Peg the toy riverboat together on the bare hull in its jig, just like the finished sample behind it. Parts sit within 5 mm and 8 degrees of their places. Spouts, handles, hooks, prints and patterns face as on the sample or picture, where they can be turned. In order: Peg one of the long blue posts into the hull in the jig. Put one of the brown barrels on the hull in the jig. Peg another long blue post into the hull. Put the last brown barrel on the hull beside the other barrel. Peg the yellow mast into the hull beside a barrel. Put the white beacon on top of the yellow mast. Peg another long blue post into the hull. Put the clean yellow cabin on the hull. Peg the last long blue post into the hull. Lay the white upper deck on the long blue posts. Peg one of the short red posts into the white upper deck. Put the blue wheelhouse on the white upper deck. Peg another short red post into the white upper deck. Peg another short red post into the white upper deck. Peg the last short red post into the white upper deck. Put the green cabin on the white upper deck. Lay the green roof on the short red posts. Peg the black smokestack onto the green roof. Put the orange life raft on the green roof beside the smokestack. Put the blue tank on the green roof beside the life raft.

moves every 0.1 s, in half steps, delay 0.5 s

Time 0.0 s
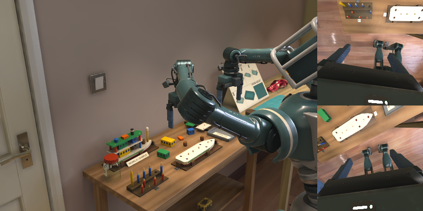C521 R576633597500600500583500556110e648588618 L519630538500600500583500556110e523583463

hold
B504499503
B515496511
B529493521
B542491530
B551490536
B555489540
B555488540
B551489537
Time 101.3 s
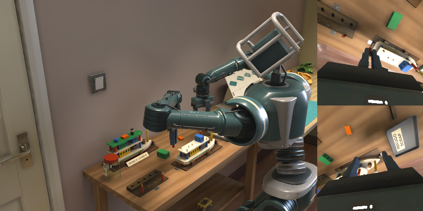C521 R553674647499600500588501548068e622603674 L514672580500600500555500583009e494607508

R521528602502524499500 L500506500
R517532590500522500500 L500500500500502500500
R514534576500518500500
R509532549500510500500
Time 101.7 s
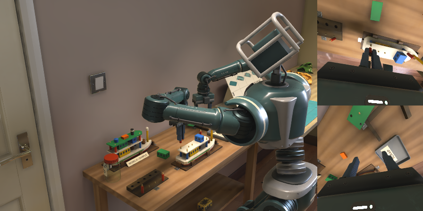C521 R557679670500600500595500530068e631607678 L520674587500600500567500574009e493607519

R505526522503504501500e494506501
R501514506503502501500
L499502498
hold
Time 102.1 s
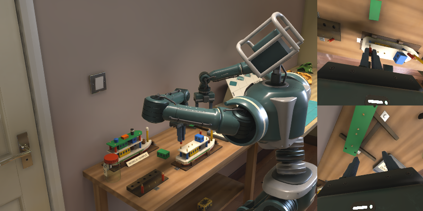C521 R561686690500600500599500514068e634613680 L521674588500600500568499573009e493607519

hold
L498508501
L497518499
L499522498502500499500
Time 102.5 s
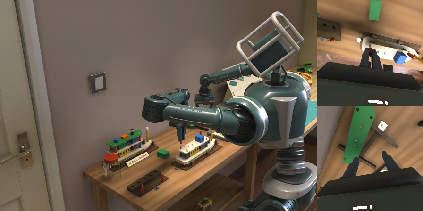C521 R562690693500600501599500512068e633614680 L521674587500600500568500573009e493607519

L500520500
L500518500
L500518500
L500520500
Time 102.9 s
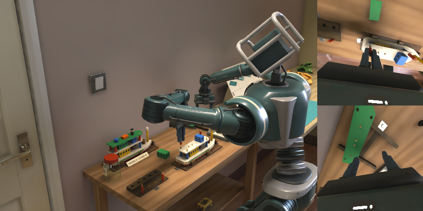C521 R562690693500600501599500512068e633614680 L520676587500600500568500573009e493608519

L500522500
hold
hold
hold
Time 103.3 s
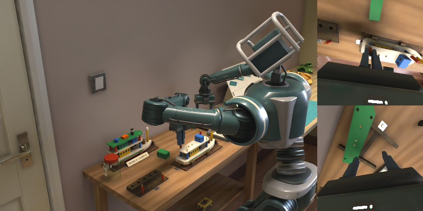C521 R562690693500600501599500512068e633614680 L520680587501600501568499573009e492610519

hold
R498500501
hold
hold
L500508500500498500511
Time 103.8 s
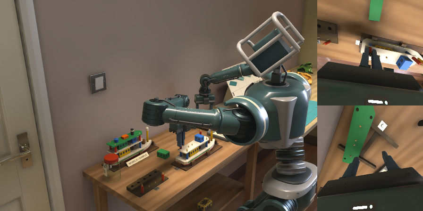C521 R562690693500600501599500512068e633614680 L520681587500600501568499573009e492610519

L500502500
L499496503
L500492500
L500486500
L500476500
L498464496
L495458489500496500500
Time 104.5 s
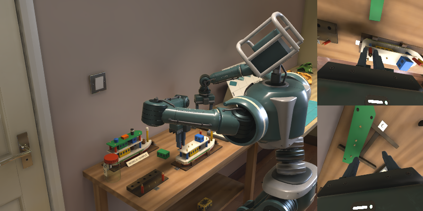C521 R562690694500600501599500512068e633614680 L520681588500600501567499574020e492610519

L485466476500486500500
L477484460499476498506
L470500450500470500500e508504442
L467512445498466501500e509508435
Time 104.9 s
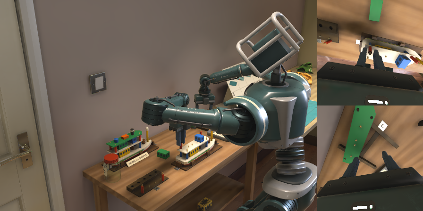C521 R562690694500600501599500512068e633614680 L520677587500600501567499574020e493608518

L466518443498464501500
L465522441500464500500
L465526441500466500500
L466528443497466499500
